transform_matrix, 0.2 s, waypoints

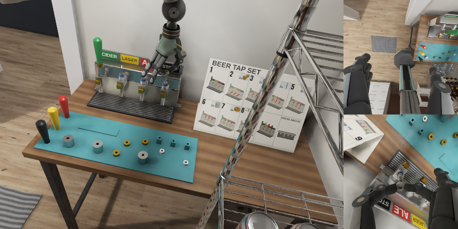R 646 -455 210, -1 -1 -100, -70 71 0, 12, tips 0 -16 128, 23 79 145, 0 13 130, -23 89 140. L 537 144 543, 0 0 -100, 0 -100 0, 126, tips 0 76 145, 23 -74 147, 0 -74 147, -23 -74 147. Base. Camera -111 -552 671, 75 5 -66, 17 -98 12
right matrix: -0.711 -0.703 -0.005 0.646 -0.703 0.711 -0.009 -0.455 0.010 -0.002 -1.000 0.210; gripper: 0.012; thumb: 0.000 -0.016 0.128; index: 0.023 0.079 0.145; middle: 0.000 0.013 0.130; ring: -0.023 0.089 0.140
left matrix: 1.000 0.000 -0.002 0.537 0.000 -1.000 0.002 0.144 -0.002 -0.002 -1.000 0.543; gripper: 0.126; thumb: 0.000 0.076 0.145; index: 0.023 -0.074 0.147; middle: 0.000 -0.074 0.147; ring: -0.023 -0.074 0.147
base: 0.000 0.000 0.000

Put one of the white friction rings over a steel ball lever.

right matrix: -0.711 -0.703 -0.012 0.649 -0.703 0.711 -0.002 -0.455 0.010 0.007 -1.000 0.204; gripper: 0.000; thumb: 0.000 -0.013 0.127; middle: 0.000 0.007 0.127; ring: -0.023 0.088 0.141
left matrix: 1.000 0.000 -0.001 0.537 0.000 -1.000 0.001 0.144 -0.001 -0.001 -1.000 0.543
